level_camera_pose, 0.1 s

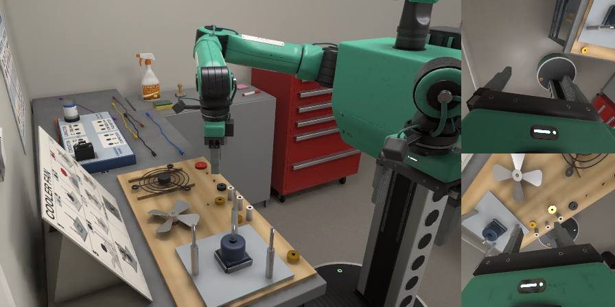R -35 431 819, 1 100 0, 1 0 100, 67. L 284 342 473, 0 100 0, -45 0 89, 110. Base. Camera 605, 0 44 90, 100 -1 0
R491608455501600500501500600067 L571585368500600500455500589110 B500500500

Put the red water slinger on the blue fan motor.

R488612467500600501514499599064
